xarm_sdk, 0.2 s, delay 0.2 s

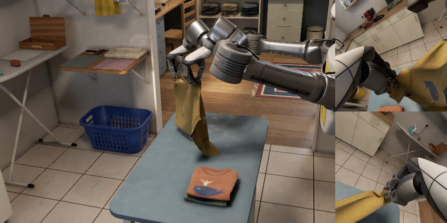R 756 -102 1097, 0 0 -100, 99 -17 0, 0, tips 17 40 135, 26 54 136, 7 55 136, -11 51 132. L 619 84 1148, 0 -1 -100, -92 -38 1, 0, tips 17 -40 135, 26 -53 136, 4 -53 135, -11 -51 131. Base. Camera 219 1484 1703, 32 -85 -42, -94 -32 -5
right.set_servo_cartesian([756.2, -101.8, 1097.5, -179.9, 0.0, 80.4])
right.set_gripper_position(0)
right.move_thumb(16.7, 39.9, 135.1)
right.move_index(25.8, 53.7, 135.6)
right.move_middle(6.7, 55.1, 136.2)
right.move_ring(-11.1, 51.5, 131.6)
left.set_servo_cartesian([618.5, 84.4, 1148.1, 179.7, -0.2, -67.6])
left.set_gripper_position(0)
left.move_thumb(16.8, -40.4, 134.6)
left.move_index(25.7, -53.4, 135.5)
left.move_middle(3.7, -53.0, 134.7)
left.move_ring(-11.1, -51.0, 130.7)
base.move(0.0, 0.0, 0.0)

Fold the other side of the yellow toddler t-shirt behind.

right.set_servo_cartesian([755.5, -101.9, 1137.1, -179.9, 0.0, 80.3])
right.move_thumb(22.5, 80.1, 114.4)
right.move_index(18.8, 31.5, 124.2)
right.move_middle(5.9, 43.0, 129.2)
right.move_ring(-11.1, 52.2, 131.6)
left.set_servo_cartesian([618.1, 85.1, 1187.8, 179.7, -0.3, -67.7])
left.move_thumb(21.5, -78.7, 115.1)
left.move_index(19.1, -30.9, 124.0)
left.move_middle(5.2, -43.4, 129.4)
left.move_ring(-11.0, -51.5, 130.8)
base.move(0.1, 0.0, 0.0)
